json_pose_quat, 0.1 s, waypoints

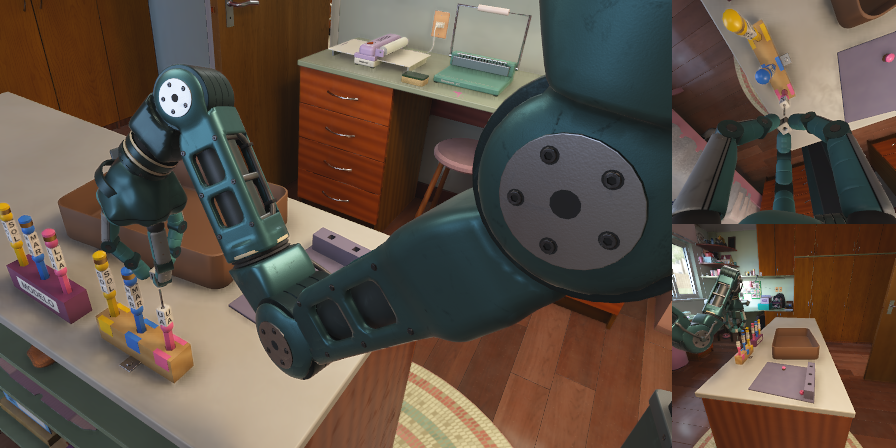R 494 -171 195, 0 1 -100, -94 -34 -1, 14, tips 0 -15 152, 13 7 152, -14 8 152. Base. Camera 158 244 614, 20 -80 -56, -96 -28 6
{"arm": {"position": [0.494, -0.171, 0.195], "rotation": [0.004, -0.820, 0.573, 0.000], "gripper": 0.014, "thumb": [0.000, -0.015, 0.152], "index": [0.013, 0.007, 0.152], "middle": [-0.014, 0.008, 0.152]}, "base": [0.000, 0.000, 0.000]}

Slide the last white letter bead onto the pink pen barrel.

{"arm": {"position": [0.495, -0.171, 0.178], "rotation": [0.001, -0.807, 0.591, -0.001], "gripper": 0.000, "thumb": [0.000, -0.011, 0.151], "index": [0.010, 0.006, 0.151], "middle": [-0.010, 0.006, 0.150]}}
